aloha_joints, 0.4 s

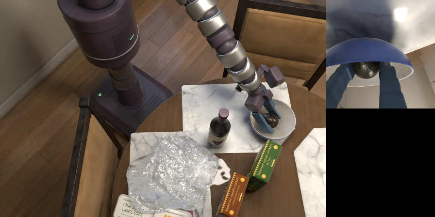R joints -46 33 25 8 48 6 -54, 835 132 37, 62 12 -78, -18 98 0, 59. Torso joints 294. Camera 847 -491 1229, -31 28 -91, 77 63 -7
[-0.801, 0.568, 0.440, 0.144, 0.838, 0.110, -0.943, 0.51, 0.294]

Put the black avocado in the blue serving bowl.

[-0.810, 0.575, 0.442, 0.140, 0.858, 0.110, -0.947, 0.50, 0.295]
